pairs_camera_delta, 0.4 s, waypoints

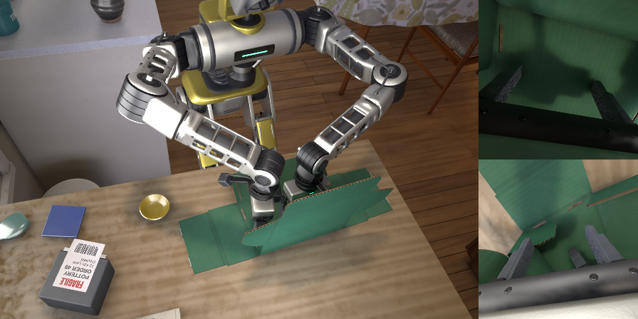R 42 130 972, -8 54 84, -8 -84 54, 78. L 171 142 1071, -1 70 72, -94 24 -25, 104. Base. Camera 952, 6 -59 -81

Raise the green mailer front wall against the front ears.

R: position x=-4 y=+2 z=+17 rotation rx=+2.3 ry=-0.8 rz=+0.7 grip=+1 | L: position x=+1 y=+6 z=+8 rotation rx=+0.3 ry=-0.3 rz=-0.1 grip=+1 | base forward=+0 left=+0 turn_left=+0.0
